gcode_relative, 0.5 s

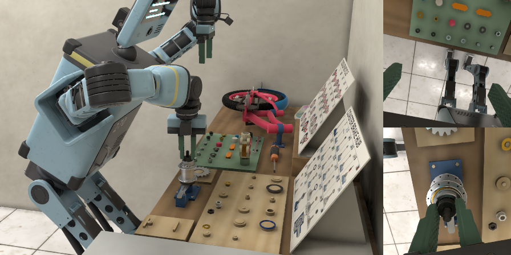R 391 -195 129, 0 1 -100, 99 14 0, 22. L 353 213 354, 0 0 -100, 0 -100 0, 110. Base. Camera 715 -1389 627, -24 92 -32, 97 25 -1

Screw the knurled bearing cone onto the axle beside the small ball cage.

T1 G91 G1 X0.0 Y0.0 Z0.0 A0.1 B0.0 C0.0 S36.5
